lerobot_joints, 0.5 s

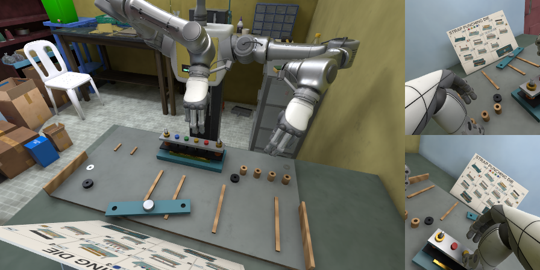R joints 119 22 -95 81 -96 65 -92, 602 165 154, 1 6 -100, 100 3 2, 30, tips 15 28 134, 26 73 135, 7 74 136, -11 43 71. L joints 42 93 -37 120 83 -51 46, 606 389 135, 1 -28 -96, -100 8 -3, 49, tips 13 -18 135, 25 -84 135, 7 -83 135, -11 -43 71. Torso joints 619. Base. Camera 1085 298 517, -75 -20 -63, -27 96 2
{"right_j1.pos": 118.8, "right_j2.pos": 22.4, "right_j3.pos": -95.3, "right_j4.pos": 81.2, "right_j5.pos": -96.2, "right_j6.pos": 65.3, "right_j7.pos": -92.0, "right_grip.pos": 28, "right_thumb_x.pos": 14.9, "right_thumb_y.pos": 28.0, "right_thumb_z.pos": 133.8, "right_index_x.pos": 25.8, "right_index_y.pos": 73.4, "right_index_z.pos": 135.2, "right_middle_x.pos": 7.3, "right_middle_y.pos": 74.1, "right_middle_z.pos": 135.7, "right_ring_x.pos": -11.0, "right_ring_y.pos": 43.1, "right_ring_z.pos": 71.3, "left_j1.pos": 42.4, "left_j2.pos": 92.6, "left_j3.pos": -36.7, "left_j4.pos": 120.2, "left_j5.pos": 83.2, "left_j6.pos": -50.5, "left_j7.pos": 46.2, "left_grip.pos": 47, "left_thumb_x.pos": 13.2, "left_thumb_y.pos": -18.1, "left_thumb_z.pos": 134.5, "left_index_x.pos": 25.3, "left_index_y.pos": -83.6, "left_index_z.pos": 135.2, "left_middle_x.pos": 7.2, "left_middle_y.pos": -83.4, "left_middle_z.pos": 135.4, "left_ring_x.pos": -10.8, "left_ring_y.pos": -43.3, "left_ring_z.pos": 71.3, "t1.pos": 618.9, "forward.pos": 0.0, "left.pos": 0.0, "turn_left.pos": 0.0}

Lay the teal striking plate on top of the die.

{"right_j1.pos": 115.7, "right_j2.pos": 44.8, "right_j3.pos": -95.9, "right_j4.pos": 104.1, "right_j5.pos": -102.0, "right_j6.pos": 57.6, "right_j7.pos": -89.7, "right_grip.pos": 29, "right_thumb_x.pos": 14.4, "right_thumb_y.pos": 27.9, "right_thumb_z.pos": 133.8, "right_index_x.pos": 25.7, "right_index_y.pos": 73.2, "right_index_z.pos": 135.2, "right_middle_x.pos": 7.3, "right_middle_y.pos": 74.1, "right_middle_z.pos": 135.7, "right_ring_x.pos": -11.0, "right_ring_y.pos": 43.5, "right_ring_z.pos": 70.6, "left_j1.pos": 56.8, "left_j2.pos": 71.2, "left_j3.pos": -47.6, "left_j4.pos": 115.7, "left_j5.pos": 60.9, "left_j6.pos": -69.0, "left_j7.pos": 65.0, "left_grip.pos": 47, "left_thumb_x.pos": 12.8, "left_thumb_y.pos": -18.0, "left_thumb_z.pos": 134.5, "left_index_x.pos": 25.3, "left_index_y.pos": -83.6, "left_index_z.pos": 135.2, "left_middle_x.pos": 7.2, "left_middle_y.pos": -83.5, "left_middle_z.pos": 135.4, "left_ring_x.pos": -10.8, "left_ring_y.pos": -43.2, "left_ring_z.pos": 71.2, "t1.pos": 617.0, "forward.pos": -0.1, "left.pos": 0.0, "turn_left.pos": 0.0}
